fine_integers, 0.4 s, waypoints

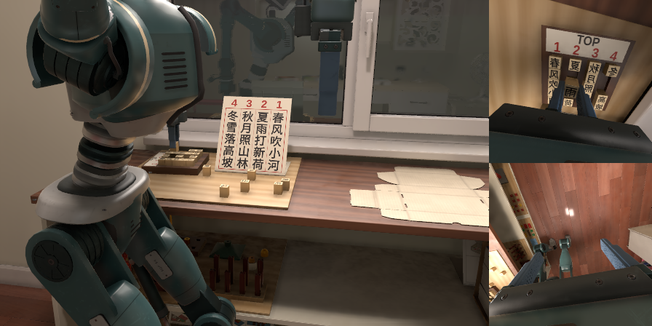R 401 -262 391, 0 0 -100, 0 -100 0, 110. L -98 589 97, 1 -1 -100, 4 100 -1, 23. Base. Camera 395 -862 478, -16 94 -28, 99 17 0
40131,-26189,39124,-31404,7,-4,11000,-9750,58921,9738,675,31308,-196,2273,0,0,0

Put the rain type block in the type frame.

40114,-26185,39142,-31405,9,-10,11000,-10715,59298,8588,-650,31374,-164,0,20,-1,0
